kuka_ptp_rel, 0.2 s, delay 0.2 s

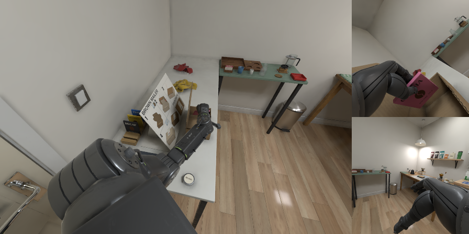R joints -35 43 33 131 69 -38 25, 417 -327 264, 42 55 -72, 91 -24 34, 81, tips 13 -10 103, 18 89 104, 3 90 105, -11 90 102, -24 88 86. L joints 23 13 8 69 -57 -38 63, 635 480 134, 41 52 -75, -56 -51 -65, 3, tips 13 -29 104, 19 -45 106, 4 -44 105, -11 -41 103, -23 -41 92. Torso joints 819. Base. Head 52 43. Camera 104 65 695, 45 58 -68, 79 -61 0

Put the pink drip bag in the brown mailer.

R: PTP_REL {A1 -0.02, A2 0.00, A3 0.02, A4 -0.01, A5 0.05, A6 0.01, A7 -0.04}
L: PTP_REL {A1 1.18, A2 0.39, A3 -0.54, A4 -4.14, A5 -3.78, A6 1.14, A7 4.93}
L: GRIP(0.0)
